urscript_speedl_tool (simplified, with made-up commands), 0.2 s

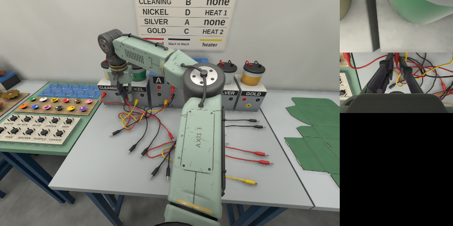R -193 417 579, 0 100 9, 100 0 -8, 14. Base. Camera 1300, 0 66 75, 100 0 0

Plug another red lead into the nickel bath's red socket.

speedl(in_tool([0.000, 0.000, 0.000, 0.00, 0.00, 0.00]), a=5)
rq_move(255)
set_base([0.000, 0.000, 0.00])
